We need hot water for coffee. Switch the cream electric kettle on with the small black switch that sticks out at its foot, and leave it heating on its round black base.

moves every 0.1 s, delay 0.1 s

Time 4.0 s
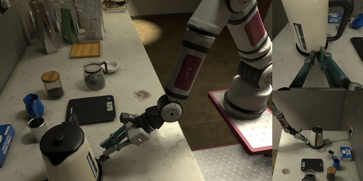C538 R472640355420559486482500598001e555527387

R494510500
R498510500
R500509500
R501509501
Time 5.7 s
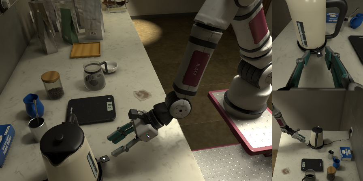C538 R484634357420558485482500598065e566518389

R533481507500500500540
R525487505500500500526
R517492504
R509496502
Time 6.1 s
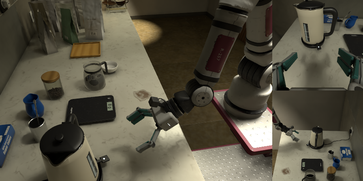C538 R497627360420558485482500598120e576512392

hold
hold
hold
hold
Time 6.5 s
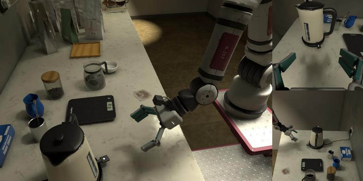C538 R498627360420558485482500598120e577512392

hold
hold
hold
hold
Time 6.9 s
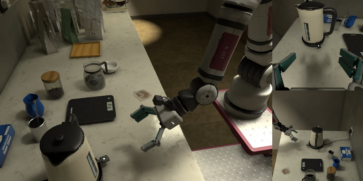C538 R498627360420558485482500598120e576512392

hold
hold
hold
hold
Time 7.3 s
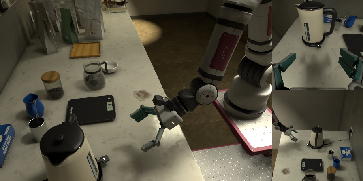C538 R498627360420558485482500598120e576512392

done
